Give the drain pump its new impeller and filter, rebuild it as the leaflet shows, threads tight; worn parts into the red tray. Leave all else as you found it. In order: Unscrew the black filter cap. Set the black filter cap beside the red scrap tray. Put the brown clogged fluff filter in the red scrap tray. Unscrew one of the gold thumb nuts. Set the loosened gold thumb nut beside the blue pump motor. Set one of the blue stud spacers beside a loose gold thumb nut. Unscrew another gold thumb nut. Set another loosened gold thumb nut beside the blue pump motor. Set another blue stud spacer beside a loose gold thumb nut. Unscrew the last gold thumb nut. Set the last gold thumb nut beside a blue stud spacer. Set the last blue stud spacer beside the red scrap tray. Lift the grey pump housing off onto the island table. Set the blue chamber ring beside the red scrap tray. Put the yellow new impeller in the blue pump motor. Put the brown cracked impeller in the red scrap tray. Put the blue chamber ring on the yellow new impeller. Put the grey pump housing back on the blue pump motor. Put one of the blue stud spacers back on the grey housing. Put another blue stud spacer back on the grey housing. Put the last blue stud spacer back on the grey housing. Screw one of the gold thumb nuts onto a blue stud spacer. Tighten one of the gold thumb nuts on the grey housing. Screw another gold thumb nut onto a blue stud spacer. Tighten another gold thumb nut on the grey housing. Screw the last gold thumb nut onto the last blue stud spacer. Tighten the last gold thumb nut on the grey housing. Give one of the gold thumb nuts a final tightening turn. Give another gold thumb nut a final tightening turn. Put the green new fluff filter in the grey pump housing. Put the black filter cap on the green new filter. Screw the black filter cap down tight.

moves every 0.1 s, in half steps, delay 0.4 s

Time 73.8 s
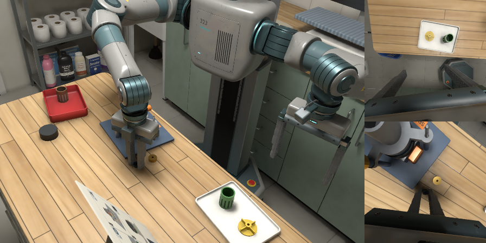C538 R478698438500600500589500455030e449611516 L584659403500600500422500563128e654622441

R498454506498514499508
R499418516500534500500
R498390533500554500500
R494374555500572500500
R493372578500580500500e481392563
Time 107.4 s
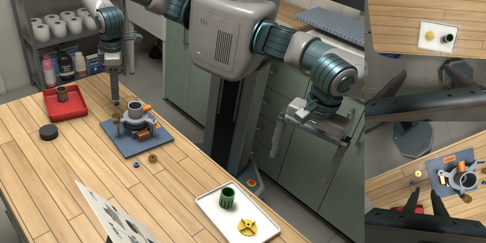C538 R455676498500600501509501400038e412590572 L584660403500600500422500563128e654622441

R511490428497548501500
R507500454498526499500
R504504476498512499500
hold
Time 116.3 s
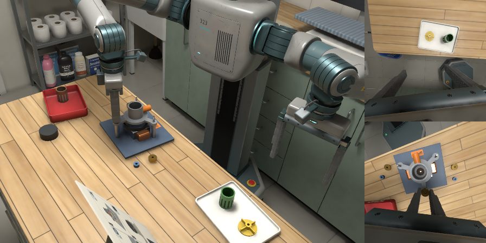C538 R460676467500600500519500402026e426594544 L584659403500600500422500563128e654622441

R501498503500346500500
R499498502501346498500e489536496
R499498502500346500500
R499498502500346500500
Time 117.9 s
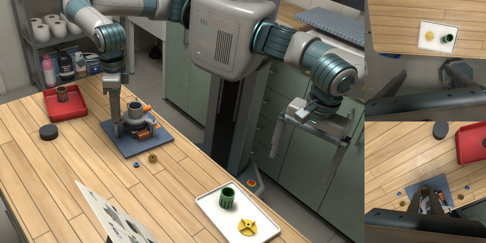C538 R460676467500600500482500598026e420612543 L584659403500600500422500563128e654622441

R499496502500352500500
R499496502499362502500
R499496502499404502500
hold
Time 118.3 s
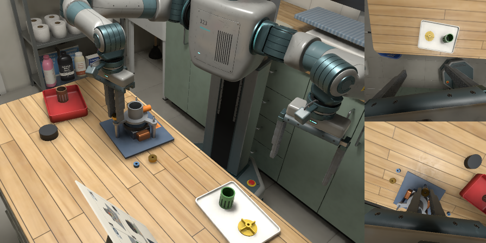C538 R460676467500600500415500552026e419615542 L584660403500600500422500563128e654622441

R499496502500482500500
hold
hold
hold
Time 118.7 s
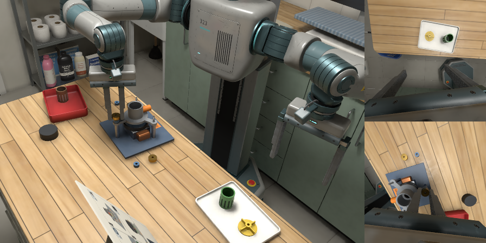C538 R460676468500600500402500479026e419618542 L584659403500600500422500563128e654622441

R499496502499500502510
R499496502499500502509
R501498503500502500500
R501500504500530500500e503494497
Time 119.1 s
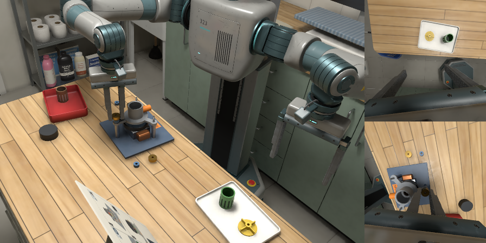C538 R460676468500600500404500471026e419618542 L584659403500600500422500563128e654622441

R501500504498574499500
R499500504498614499500
R499500504498638499500
R499498504500646500500e504482499
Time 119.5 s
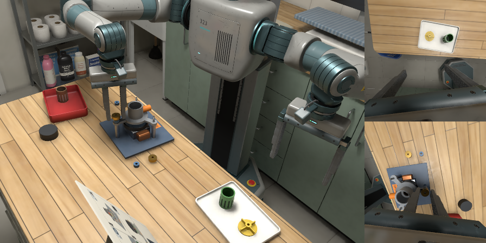C538 R460676467500600500404500471035e419618541 L584660403500600500422500563128e654622441

R499498502500648500500
R501498503500648500500
R501498503498646499500
R501498504498648499500e503482503
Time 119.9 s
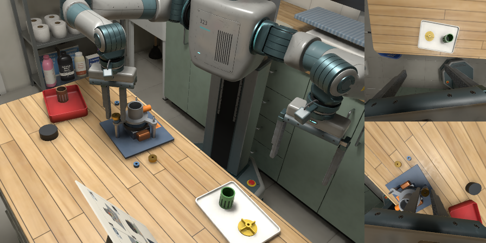C538 R460676467500600500402500522035e419616542 L584659403500600500422500563128e654622441

R499496504498650499500
R499498504500652500500
R499498504501654498500e506478500
R501498503498654499500
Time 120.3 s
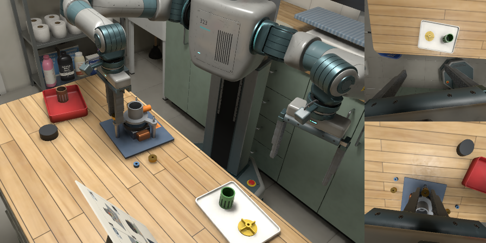C538 R460676467499600500450499587035e420613542 L584660403500600500422500563128e654622441

R499498502498654499500
R501498503498654499500
R499498502500654500500e511472499
R499498502500656500500
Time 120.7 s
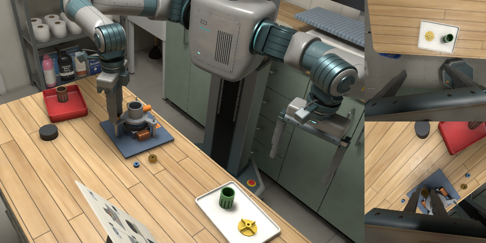C538 R460676468500600501533500594035e420610543 L584659403500600500422500563128e654622441

R499498502500656500500
R501498504500656500500
R501498504500654500500
R499496504500654500500e515466501
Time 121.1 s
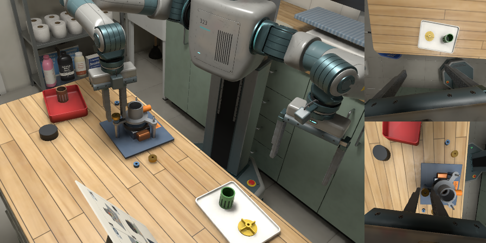C538 R460676467500600500593500536035e421605543 L584659403500600500422500563128e654622441

R499498504499654502500
R499496504499640502465
R501498504499596502500
R499498502498550499500
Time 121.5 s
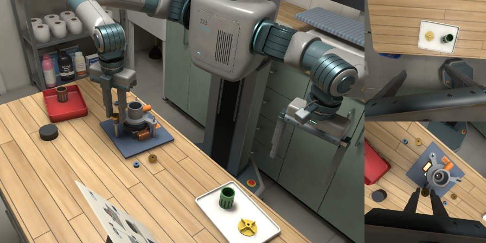C538 R460676467500600500587500451035e423600544 L584660403500600500422500563128e654622441

hold
hold
hold
R501498504500486500500
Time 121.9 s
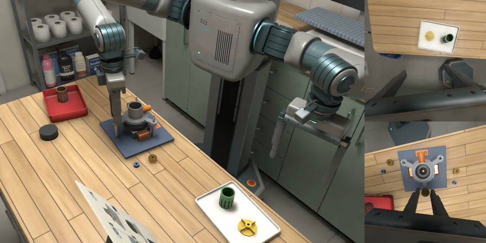C538 R460676467500600500527500404035e425594544 L584659403500600500422500563128e654622441

R501498504500442500500
R501498504500396500500
R501498504500362500500
R501498504500350500500e490536492
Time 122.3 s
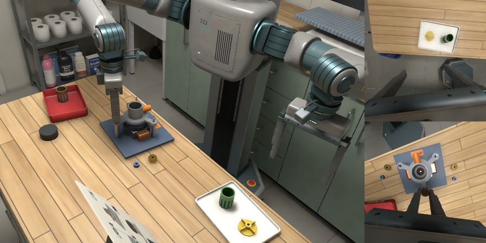C538 R460676467500600500519500402026e425594544 L584660403500600500422500563128e654622441

R501498504500346500500
R501498504500346500500
R501498504500346500500
R499498504500346500500
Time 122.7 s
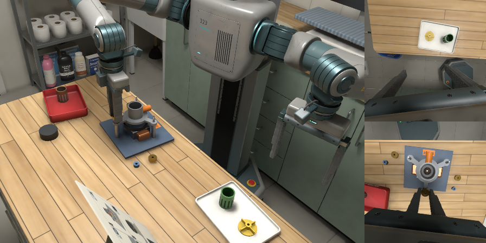C538 R460676467500600500560500420026e424597544 L584660403500600500422500563128e654622441

R499498504500346500500e497526491
R499498504500346500500
R499498504500346500500
R499496504500344500500
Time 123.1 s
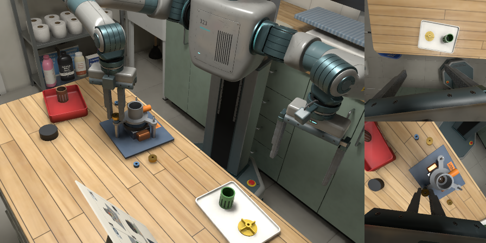C538 R460676467500600500600500494026e422603544 L584660403500600500422500563128e654622441

R499496504500344500500
R499496504500346500500
R499496504500348500500
R499496504500350500500e501518492
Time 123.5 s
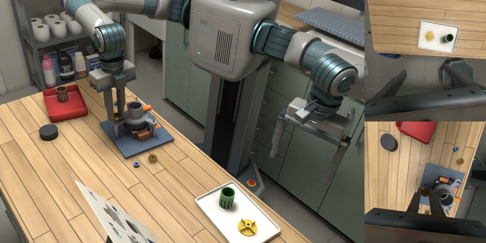C538 R460676467500600500569500573026e421607543 L584659403500600500422500563128e654622441

R499496504500352500500
R499496502500352500500
R499496502500354500500
R499496502500352500500
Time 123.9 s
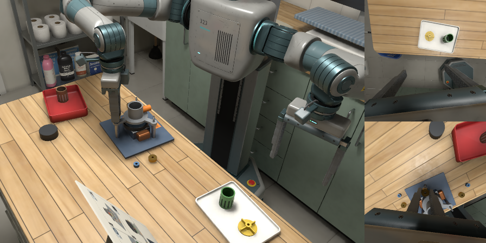C538 R460676467500600500488500599026e420612543 L584660403500600500422500563128e654622441

R499496502500352500500
R499496502500356500500e502514494
R499496502500390500500
R499496502500436500500
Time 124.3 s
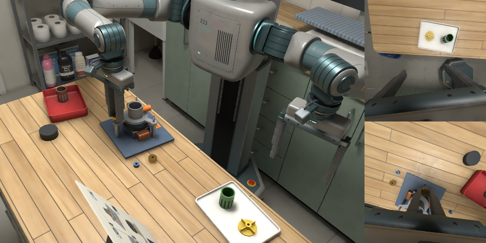C538 R460676468500600500418500558026e419615542 L584659403500600500422500563128e654622441

hold
hold
hold
hold
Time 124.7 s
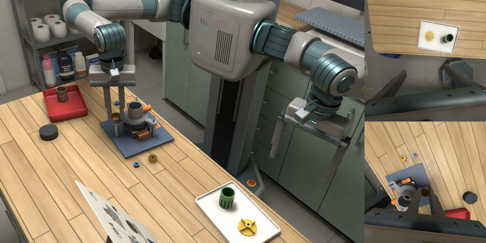C538 R460676468500600500402500483026e419618542 L584660403500600500422500563128e654622441

R499496502500500500510
R499496502500500500509
hold
hold
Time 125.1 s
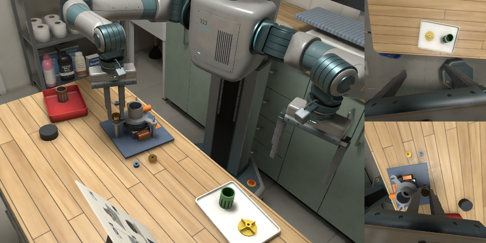C538 R460676468500600500404500471026e419618542 L584659403500600500422500563128e654622441

R501500504500518500500
R501500504500560500500
R501500504498604499500
R501498503498632499500
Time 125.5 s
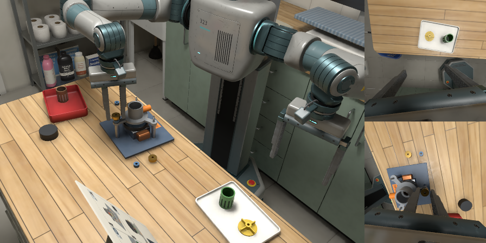C538 R460675467500600500404500471035e419618542 L584659403500600500422500563128e654622441

R501498503500644500500e504482501
R499498504500646500500
R499498504500648500500
R499498504500648500500
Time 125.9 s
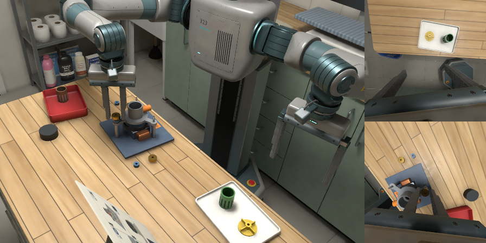C538 R460676467500600500400500506035e419617542 L584660403500600500422500563128e654622441

R501498504500648500500
R499498502500648500500e506478500
R501498503498650499500
R499498502498652499500
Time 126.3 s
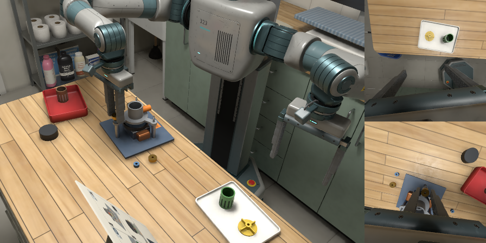C538 R460676468500600500437500577035e420614542 L584660403500600500422500563128e654622441

R501498503498654499500
R499498504500656500500
R499498502500656500500e509476499
R499498502500654500500
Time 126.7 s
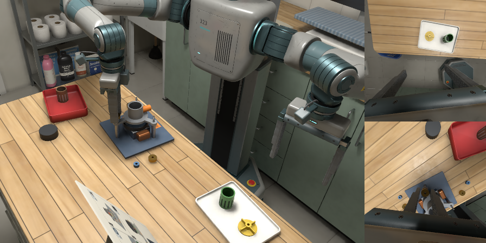C538 R460676468500600500516500599035e420611543 L584660403500600500422500563128e654622441

R501498503500654500500
R501498504500654500500
R501496504497654501500e512468502
R499498504499654502500
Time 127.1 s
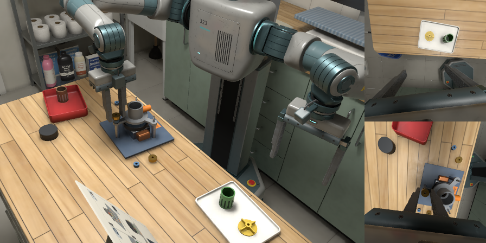C538 R460676467500600500586500551035e421607543 L584659403500600500422500563128e654622441

R499498502500654500500
R499498502500654500500e517464499
R499498502498650499465
R499498504499612502500
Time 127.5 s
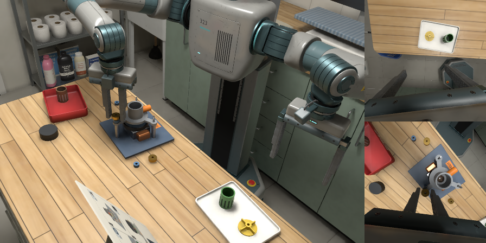C538 R460676468500600500594500467035e422602544 L584660403500600500422500563128e654622441

R501498504500564500500
hold
R501498504500500500500
R501498504500456500500
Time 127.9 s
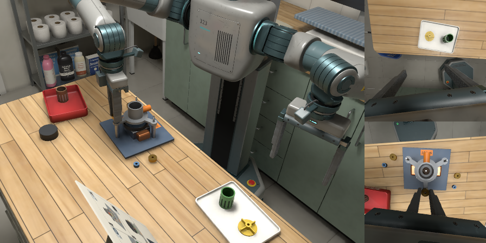C538 R460676467500600500537500407026e425596544 L584659403500600500422500563128e654622441

R501498504500408500500
R501496504500370500500
R501496504500352500500
R501496504500346500500
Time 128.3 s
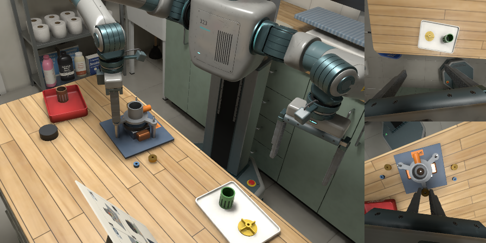C538 R460676467500600500521500402025e426594544 L584660403500600500422500563128e654622441

R501496504500344500500e490536492
R501496504500344500500
R501496504500346500500
R501496504500346500500
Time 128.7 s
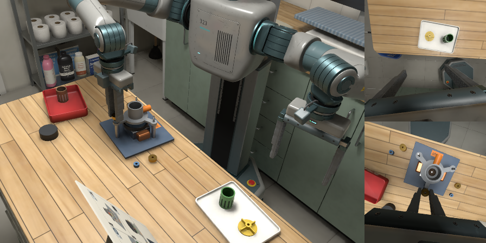C538 R460676467500600500578500438025e424599544 L584660403500600500422500563128e654622441

R499496504500346500500e496528492
R499496504502344501500
R499496504502344501500
R499496504500346500500
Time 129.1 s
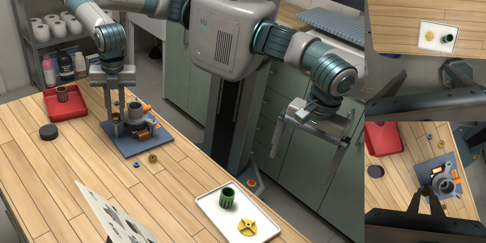C538 R460676467500600500598500521025e422604544 L584660403500600500422500563128e655622441

R499496504500346500500
R499496504500348500500e498522493
R499496504500350500500
R499496504500352500500
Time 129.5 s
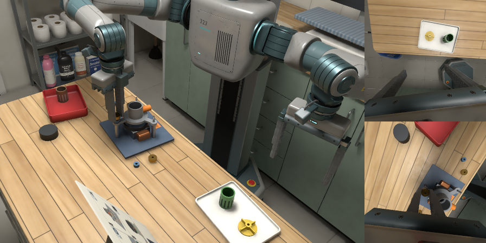C538 R460676467500600500547500589025e421609543 L584660403500600500422500563128e655622441

R499496504500352500500
R499496504500352500500
R499496504500352500500e503516492
R499494504500352500500
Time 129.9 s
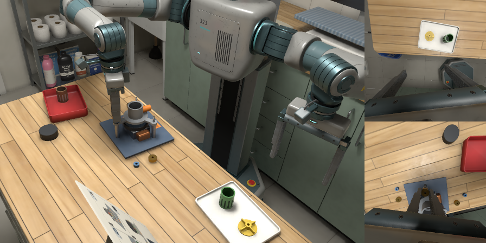C538 R460676467500600500464500593025e420612543 L584659403500600500422500563128e654622441

R499490502499352502500
R499490502499378502500
R499490502500422500500
hold
